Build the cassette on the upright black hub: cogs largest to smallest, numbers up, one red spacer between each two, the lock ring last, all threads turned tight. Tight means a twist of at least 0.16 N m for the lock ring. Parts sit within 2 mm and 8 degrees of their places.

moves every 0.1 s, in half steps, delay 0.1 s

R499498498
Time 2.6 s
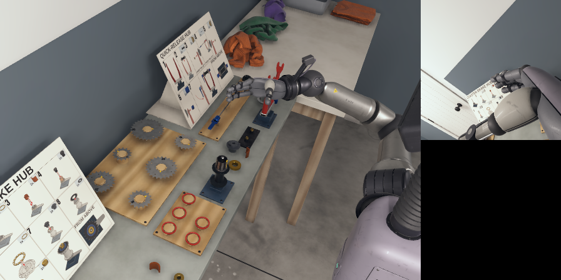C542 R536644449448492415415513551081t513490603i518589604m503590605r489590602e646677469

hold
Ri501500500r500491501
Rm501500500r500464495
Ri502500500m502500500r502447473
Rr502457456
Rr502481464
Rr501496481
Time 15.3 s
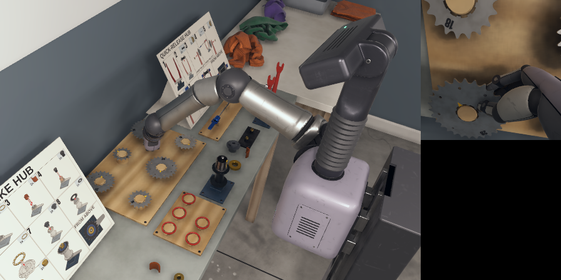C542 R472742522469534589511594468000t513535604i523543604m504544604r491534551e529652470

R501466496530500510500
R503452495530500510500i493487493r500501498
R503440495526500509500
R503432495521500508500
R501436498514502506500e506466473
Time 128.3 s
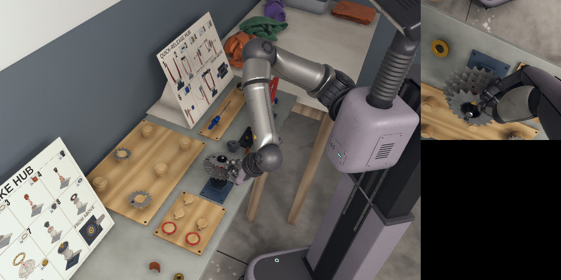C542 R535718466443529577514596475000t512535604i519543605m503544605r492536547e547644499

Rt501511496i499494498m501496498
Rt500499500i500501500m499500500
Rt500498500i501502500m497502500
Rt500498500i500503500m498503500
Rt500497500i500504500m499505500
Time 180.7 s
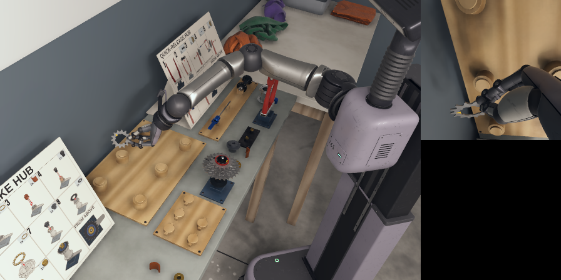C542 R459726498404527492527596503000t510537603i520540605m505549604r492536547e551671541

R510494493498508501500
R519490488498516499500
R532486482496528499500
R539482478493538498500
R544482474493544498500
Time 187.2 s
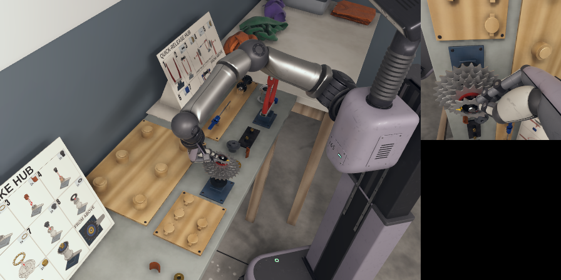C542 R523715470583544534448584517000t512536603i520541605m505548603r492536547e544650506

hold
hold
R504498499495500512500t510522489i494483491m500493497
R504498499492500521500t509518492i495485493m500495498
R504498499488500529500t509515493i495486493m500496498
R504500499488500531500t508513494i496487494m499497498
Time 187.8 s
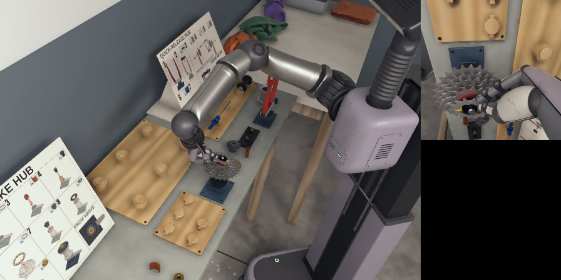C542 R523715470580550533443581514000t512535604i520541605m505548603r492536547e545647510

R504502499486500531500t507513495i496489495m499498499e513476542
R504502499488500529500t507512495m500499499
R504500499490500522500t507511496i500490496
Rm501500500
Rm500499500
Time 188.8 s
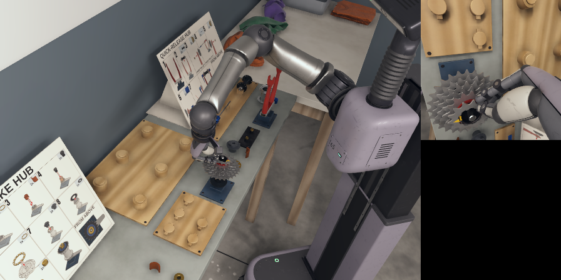C542 R523716470567569528427568508000t512534604i520542606m505550604r492536547e548643517

hold
hold
R499500498500506500500
R498500499500510500500
hold
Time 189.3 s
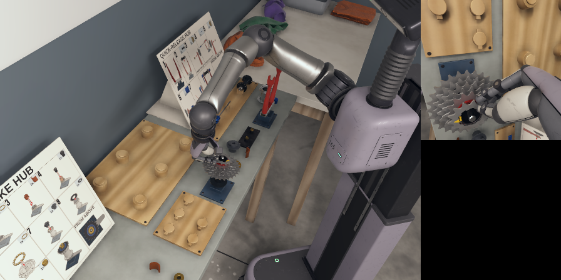C542 R523717470568568527428568509000t512534604i521542605m505550604r492536547e548643516

hold
hold
Rt504507497i497493497m500499499
Rt502502499i499498499m500499500
Rt500499500i500501500m500501500
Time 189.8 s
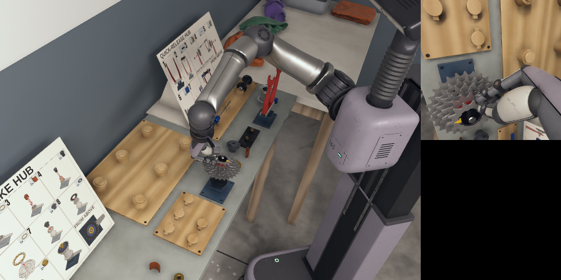C542 R523717470569568525428569511000t511534604i520542605m505550604r492536547e548643516

Rt500498500i500502500m500502500
Rt500497500i500503500m500504500
Rt501497500
hold
hold
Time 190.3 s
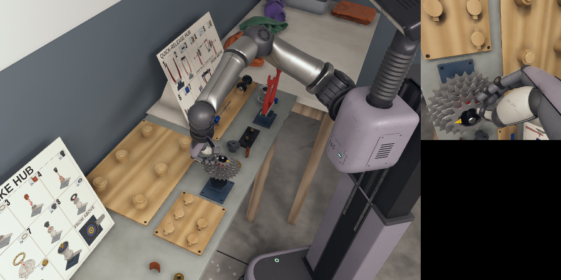C542 R523717470569568525428568511007t512530604i521545606m505553604r492536547e548643516

Rm500502501
hold
R502498499
hold
R502496499m500502500
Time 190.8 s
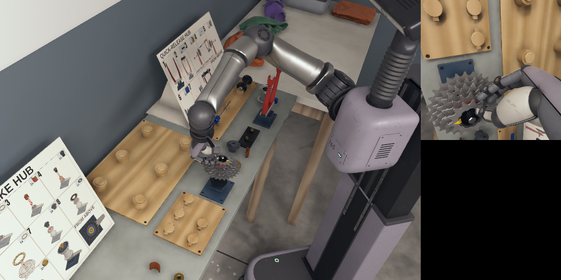C542 R523717470569568525428568511008t512530604i521546606m505554604r492536547e548643516

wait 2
Rm500500501
Rm500499500
hold
R499498496
R475498487m500498500
R451498477m500496500
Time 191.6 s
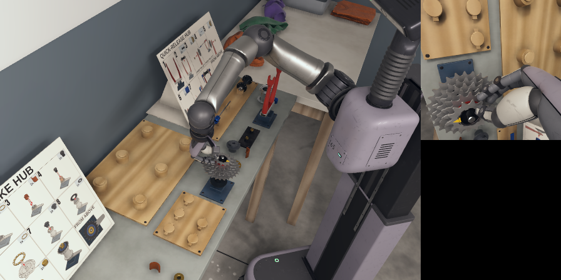C542 R522716470569568525428568511008t512530604i521546606m505554604r492536547e548643516

R444492473i500503500m500495500r500499502
R451486477t500499501i500505500r500499504
R473484485m500499501r500498505
R489490493i499502500r500499505
Rt501500500r500499505
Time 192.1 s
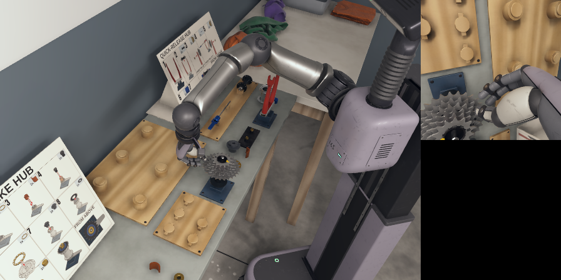C542 R513714466569568525428569511009t512529605i521550606m505550605r492534551e546646508

hold
Rr500500502
R502494499t500496500i500503500m500503500
R499476498t500488500i500512500m500512500e501498502
R497456497501496502500t500480500i500520500m500518500e504490501
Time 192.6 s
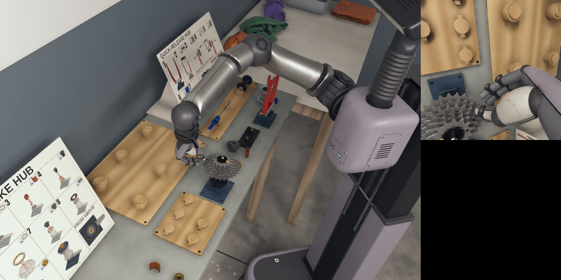C542 R512714465569568525428569511012t513527605i520552605m505552605r492534555e546646508

R496440495499484504500t500479500i500521500m500520500e509482502
R498436494498470507500m500514500
R503434495496458507500
R508438500495454510500
R519444509492454509500
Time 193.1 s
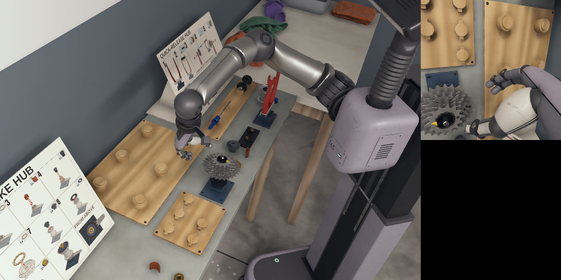C542 R511702465561571535425566497057t513504605i520575606m505574605r492534555e549640510

R529454519492454509500
R535466527492454509500
R538478530492454509500e523484570
R541486532492454507500e523494575
R541492533491456505500
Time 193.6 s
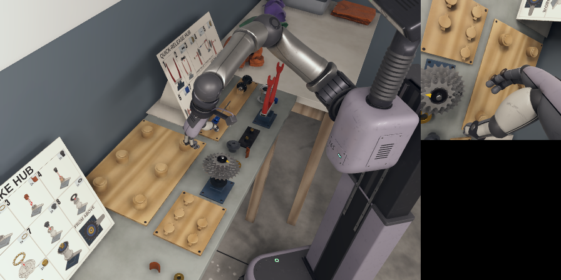C542 R517694470541577548427559467058t512504605i520575606m505574605r492534555e554635523

R541496533491456505500
R541496533489454505500
R541498532489454505500
R539498532489454503500
R536498531490454501500
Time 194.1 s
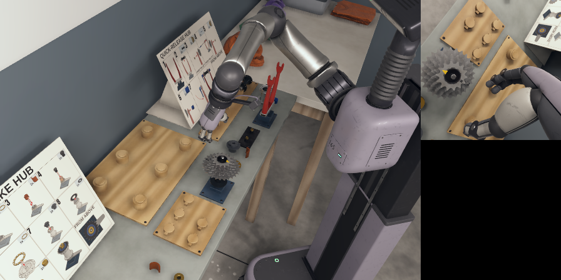C542 R524694478520583553441553439058t512504605i520575606m505574605r492534555e560636538

R536498531490454501500
R536496531490456501500e528536567
R536498531488456502500
R537498533489456499500
R536498531489454499500
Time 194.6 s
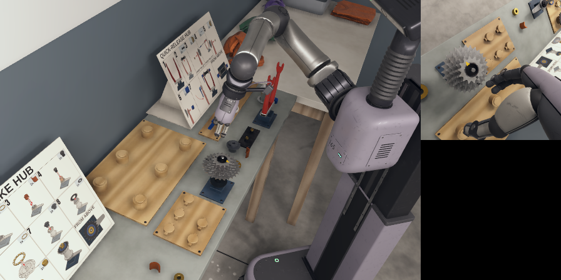C542 R531694485501587549464546419058t512504605i520575606m505574605r492534555e567644552

R536498531489454497500
R535498531489454497500
R533502532488454495500
R533506532490454495500
R532512530490454495500
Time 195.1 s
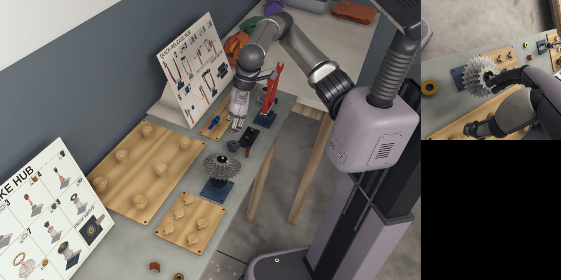C542 R538694492488591539495539408058t512504605i520575606m505574605r492534555e575654563

R530516529490456495500
R526522525490456495500
R523528520492454494500
R517536516491454492500
R514540511493454492500
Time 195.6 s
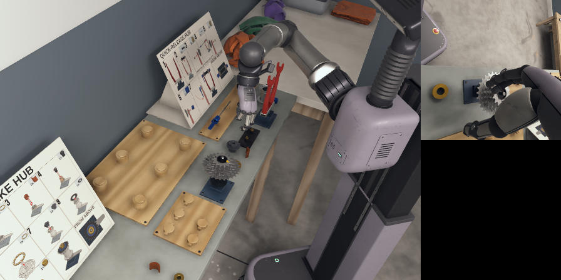C542 R544698497480594527528532409058t512504605i520575606m505574605r492534555e581663568

R509542508493454492500
R504542505493454492500
R501544502493454490500
R500546500495456489500
R500546500495454489500
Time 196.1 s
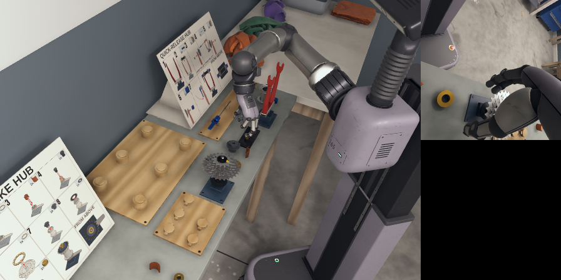C542 R545708499480597514559524423058t512504605i520575606m505574605r492534555e580665568

R500546500495454491500
R500546500495454489500
R500548500497454490500
R500548500498454488500
R500550500499454490500e463498476
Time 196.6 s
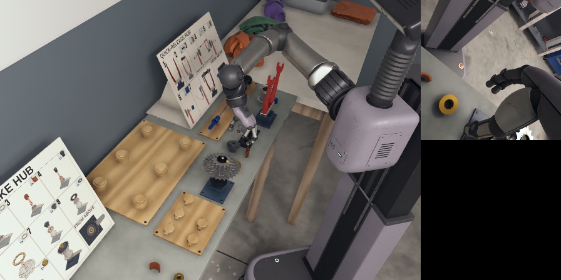C542 R545718499484599504583515447058t513504605i520575606m505574605r492534555e574662564

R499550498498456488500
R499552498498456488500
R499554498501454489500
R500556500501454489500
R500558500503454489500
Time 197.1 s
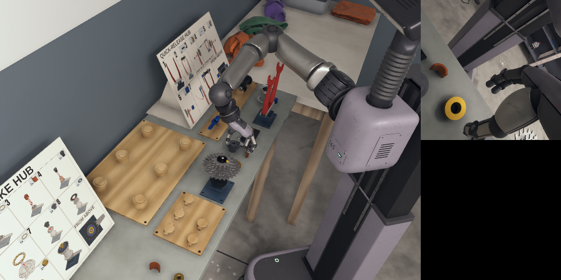C542 R545730499493600500597507478058t513504605i520575606m505574605r492534555e564662557

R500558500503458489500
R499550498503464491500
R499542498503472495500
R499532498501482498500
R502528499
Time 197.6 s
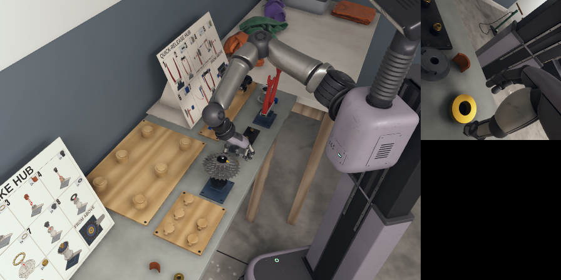C542 R545741499500600500600500506058t513504605i520575606m505574605r492534555e556664548

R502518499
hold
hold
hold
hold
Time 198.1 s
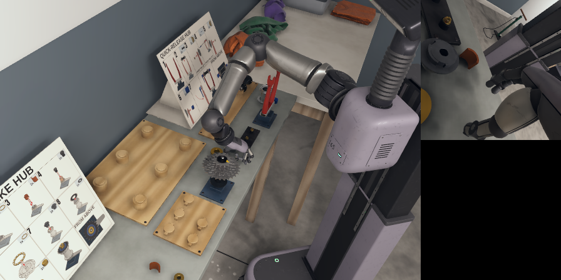C542 R545744499500600500600500508058t513504605i520575606m505574605r492534555e555664548

R497482503
R490468509
R471462530
R452468548
R439484560
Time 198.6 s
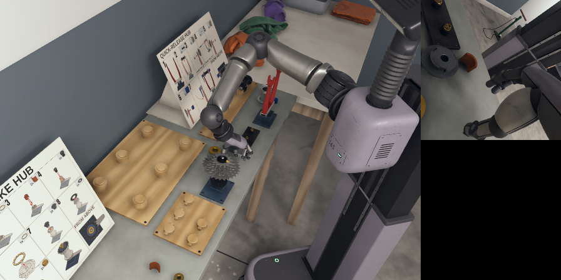C542 R542740502500600500600500508058t513504605i520575606m505574605r492534555e557663550

R437502561e504510507
R450516549
R466526533
R482526516
R493524506
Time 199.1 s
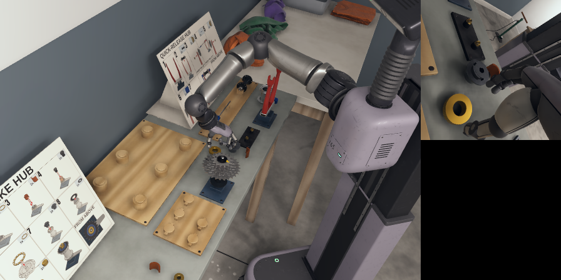C542 R531742513500600500600500508058t513504605i520575606m505574605r492534555e557665550

hold
R502506499
hold
hold
hold
R495500504
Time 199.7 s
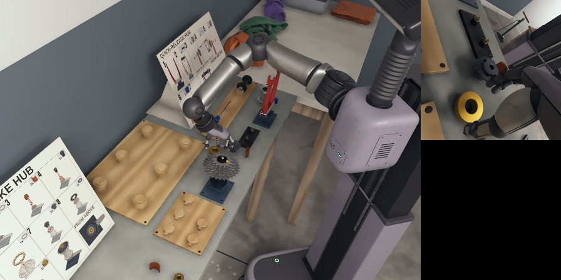C542 R531744513500600500600500508058t513504605i520575606m505574605r492534555e557665549

R490504509
R490512509
R495520504
R500520500
R501516498
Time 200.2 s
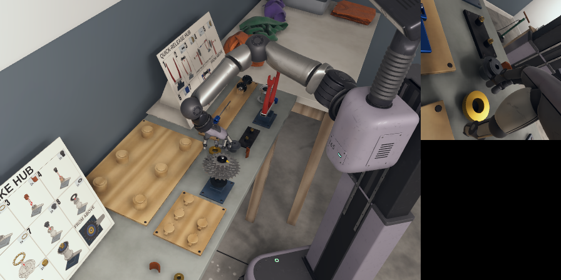C542 R529747515500600500600500508058t513504605i520575606m505574605r492534555e556667548

R502510499
R502506499
hold
hold
hold
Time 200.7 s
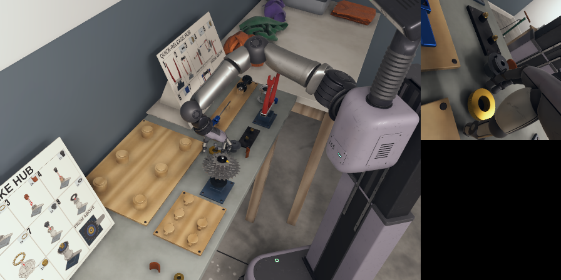C542 R529749515500600500600500508058t513504605i520575606m505574605r492534555e555667548

Rt500502500i500497500m500496500
Rt500510500i500489500m500488500
Rm500488500
Rt500510500i500490500m500495500
Rt500503500m500496500
Rt500500499i500499499m500498499
